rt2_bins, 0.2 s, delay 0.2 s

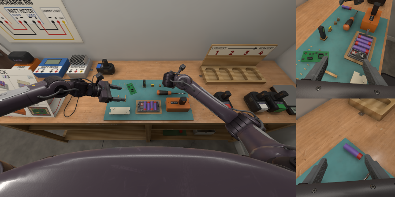R 606 -207 967, 54 -47 -70, -66 -75 0, 79. L 472 153 1021, 27 -74 -61, -94 -34 0, 73. Base. Head 0 58. Camera 125 1 1529, 53 0 -85, 0 -100 0

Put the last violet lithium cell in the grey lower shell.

0 135 118 127 128 129 98 72 128 128 128 128 128 128 86 128 128 128 128 128
